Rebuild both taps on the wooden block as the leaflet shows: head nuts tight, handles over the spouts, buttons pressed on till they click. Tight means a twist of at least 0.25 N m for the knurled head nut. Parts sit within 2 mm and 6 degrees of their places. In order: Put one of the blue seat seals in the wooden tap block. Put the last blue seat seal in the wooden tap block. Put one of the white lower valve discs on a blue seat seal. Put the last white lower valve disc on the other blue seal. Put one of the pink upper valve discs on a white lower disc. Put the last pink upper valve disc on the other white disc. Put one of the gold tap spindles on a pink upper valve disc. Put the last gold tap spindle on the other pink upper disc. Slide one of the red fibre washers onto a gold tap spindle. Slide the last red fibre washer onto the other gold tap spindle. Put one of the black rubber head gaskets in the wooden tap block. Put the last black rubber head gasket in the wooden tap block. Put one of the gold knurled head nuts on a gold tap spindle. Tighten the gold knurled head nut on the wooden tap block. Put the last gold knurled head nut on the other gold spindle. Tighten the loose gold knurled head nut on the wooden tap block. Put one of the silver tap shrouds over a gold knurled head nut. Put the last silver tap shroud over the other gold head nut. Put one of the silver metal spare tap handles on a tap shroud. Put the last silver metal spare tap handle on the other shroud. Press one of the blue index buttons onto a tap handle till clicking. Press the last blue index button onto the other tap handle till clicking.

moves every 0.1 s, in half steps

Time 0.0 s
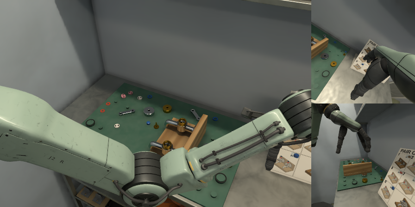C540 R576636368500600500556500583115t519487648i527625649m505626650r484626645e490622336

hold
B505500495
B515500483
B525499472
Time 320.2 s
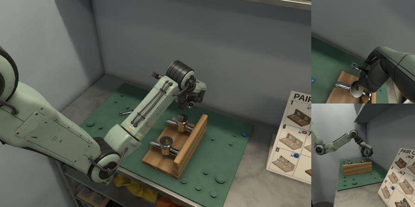C540 R523670447492600503559502581002t522541628i524571631m508554575r487552568e455645366

R464484462500478506500
R469488466502484504500
R475496474502492504500
R483502483500496503500
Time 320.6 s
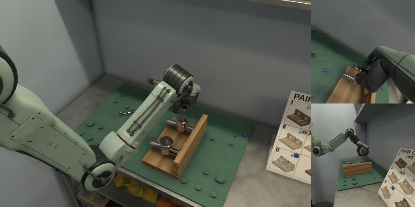C540 R517667441490599504551502586002t522541628i524571631m508554575r487552568e452647361

R489506491
R497506497
hold
hold
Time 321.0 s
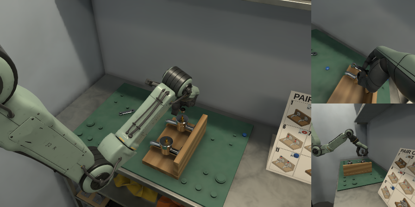C540 R516669440489599503550503587002t522541628i524571631m508554576r487552568e451647360

hold
R501508498
R500518497503502497500
R498522499505502497500
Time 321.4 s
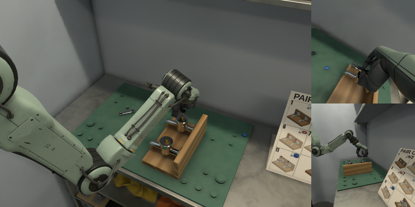C540 R516671440490599504551502586002t522541628i524571631m508554576r487552568e450648359

R498520499
R501514498501500498500
R500508500
R500506500
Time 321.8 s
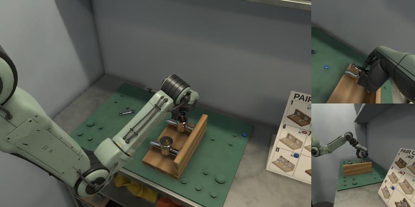C540 R516674440491599506551500586002t522541628i524571631m508554576r487552568e448649358

R500508500
R498510499
R498512499
R500512500
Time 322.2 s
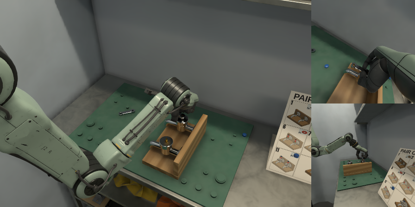C540 R516677440491599506551500586002t522541628i524571631m508554576r487552568e447649357

R500510500
R500506500
R500504500
hold
